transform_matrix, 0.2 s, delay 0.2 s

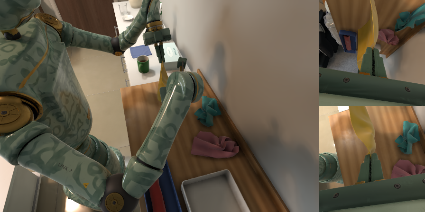R 509 -128 296, 10 60 -79, 100 -6 8, 2. L 506 93 295, 10 -59 -80, 100 6 7, 2. Base. Camera 371 -551 767, 12 63 -77, 98 -20 -1
right matrix: -0.003 0.995 0.097 0.509 0.795 -0.056 0.603 -0.128 0.606 0.079 -0.791 0.296; gripper: 0.002
left matrix: -0.006 0.995 0.097 0.506 0.803 0.063 -0.593 0.093 -0.596 0.075 -0.799 0.295; gripper: 0.002
base: 0.000 0.000 0.000

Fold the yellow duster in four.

right matrix: -0.004 0.995 0.097 0.509 0.795 -0.056 0.604 -0.132 0.606 0.079 -0.791 0.296; gripper: 0.003
left matrix: -0.004 0.995 0.097 0.505 0.803 0.062 -0.593 0.097 -0.596 0.075 -0.799 0.296; gripper: 0.001
